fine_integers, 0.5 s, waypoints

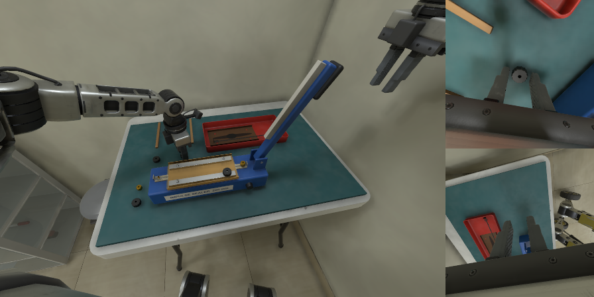R 532 -284 323, 0 0 -100, -94 -34 0, 24. L 499 221 33, 0 0 -100, -79 -61 0, 33. Base. Head 9 47. Camera 119 13 496, 67 11 -73, 16 -99 0
53182,-28368,32348,-25727,18009,-4,2378,49941,22140,3347,28191,-13804,-42,3333,0,0,0,1595,8183

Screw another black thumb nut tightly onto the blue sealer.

53159,-28390,32366,-25725,18009,-4,2378,49939,22152,2900,28188,-13817,-34,33,-3,5,0,1574,8162
